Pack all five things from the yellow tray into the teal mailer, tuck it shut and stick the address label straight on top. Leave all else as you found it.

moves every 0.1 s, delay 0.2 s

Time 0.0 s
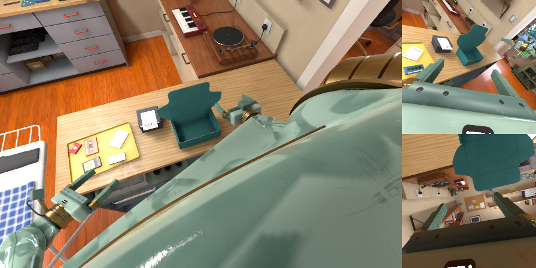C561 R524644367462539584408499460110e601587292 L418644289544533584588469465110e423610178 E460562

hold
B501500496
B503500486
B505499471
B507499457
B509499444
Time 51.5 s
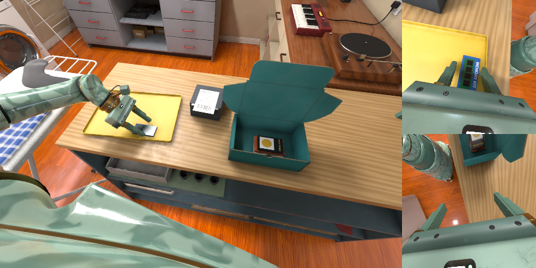C555 R607581304478597504518500598110e626557236 L446635349566575489483501402056e378567295 E522556

hold
L499500500500500500483
hold
L500499500
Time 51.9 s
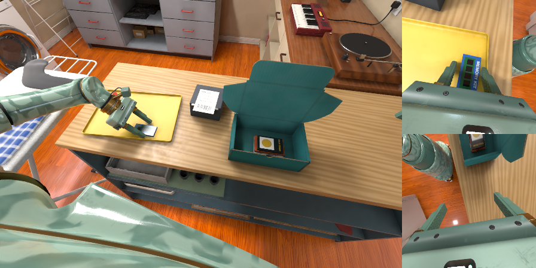C555 R607581304478597504518500598110e626557236 L446637349566575489483501401056e378568295 E522556

hold
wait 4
L500499500
L500493500
L500484500
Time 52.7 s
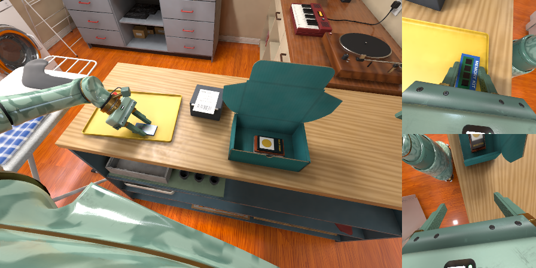C555 R607581304478597504518500598110e626557236 L446636349566575489483501401044e378568295 E522556

L500475499
L500471499
L500475500
L500482500
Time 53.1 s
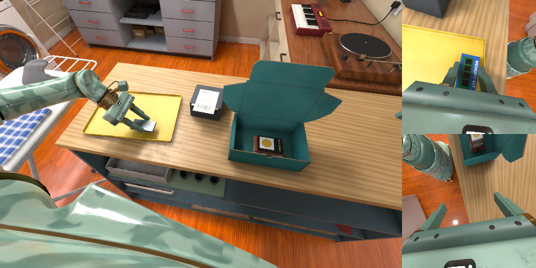C555 R607581304478597504518500598110e626557236 L446629349565575489483501401044e377565295 E522556

L500490500
hold
hold
hold
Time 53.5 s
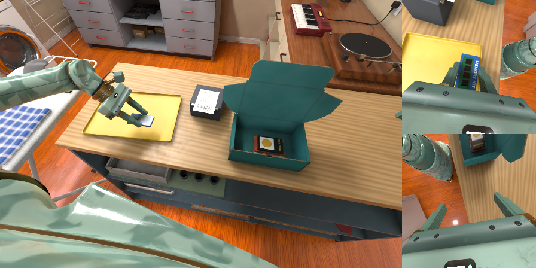C555 R607581304478597504518500598110e626557236 L446623349566575489483501402044e375560295 E522556

L510498497
L521496495
L534493493
L544490492
L550489490
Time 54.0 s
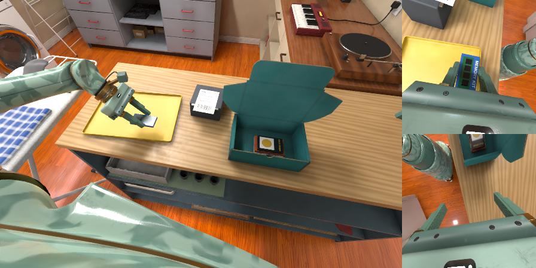C555 R607581304478597504518500598110e626557236 L451622348565575489483500402044e377562296 E522556

L552489489
L552488489
L552488489
L552489489
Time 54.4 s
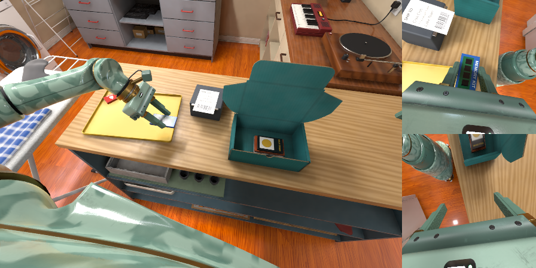C555 R607581304478597504518500598110e626557236 L470618344565575489482500402044e382568301 E522556

L553489489
L552489490e538520518
L552491489
L553494489
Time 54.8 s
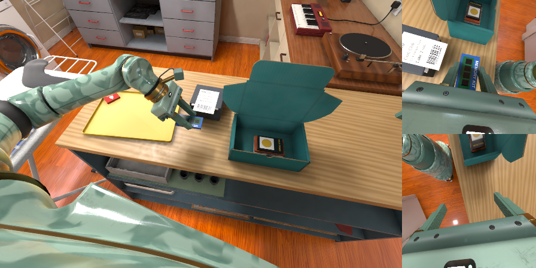C555 R607581304478597504518500598110e626557236 L492614340565575488482500402044e394577309 E522556

L553496489
L553497489
L553499489
L553500489
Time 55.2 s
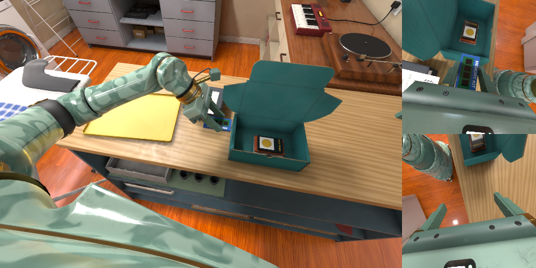C555 R607581304478597504518500598110e626557236 L514611336565575488482500402044e412583316 E522556

L552501489
L552503490
L550507491
L541517495e540508492
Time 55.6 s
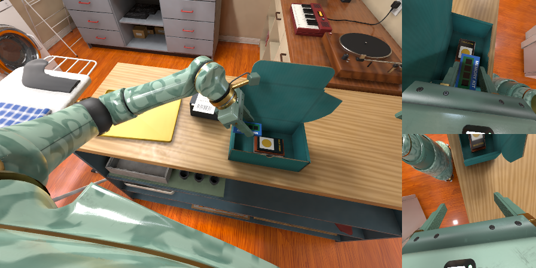C555 R607581304478597504518500598110e626557236 L537611331565575488482500402044e432586320 E522556

L531527500
L520533503
L512533505
L504528504
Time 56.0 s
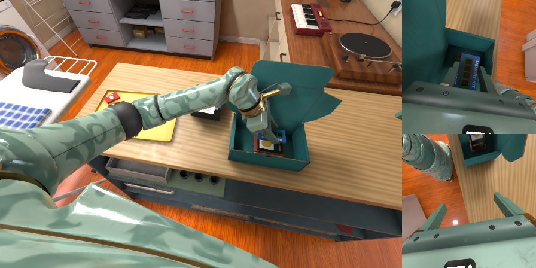C555 R607581304478597504518500598110e626557236 L555617330565575488482500402044e450588318 E522556

L500522502
L499512500
L499505499500500500512
L499500500
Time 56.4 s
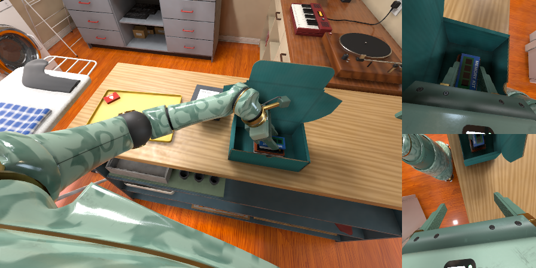C555 R607581304478597504517500598110e626557236 L559629331565575488482500402044e454591315 E522556

hold
hold
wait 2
L499489499
L498477498
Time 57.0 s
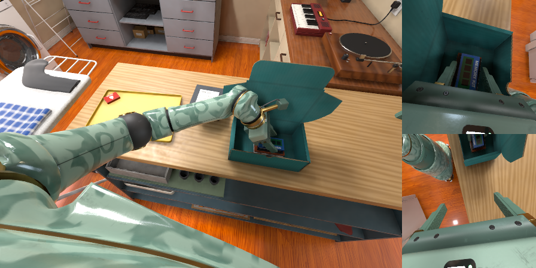C555 R607581304478597504518500598110e626557236 L558630331565575488482500402056e454592314 E522556

L493465496
L485459494500499500500
L469465498500496502500e472492510
L455478504499493503500
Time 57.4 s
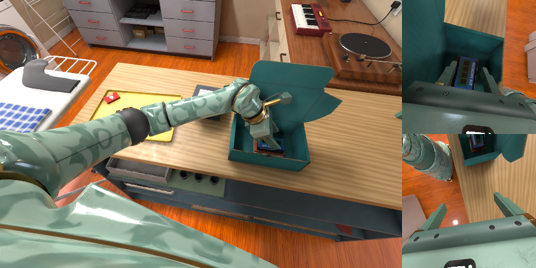C555 R607581304478597504518500598110e626557236 L557622330565575488482500402056e452589317 E522556

L446490508498492503500
L444496510499492504500
L443499511499492504500
L444499511499491504500
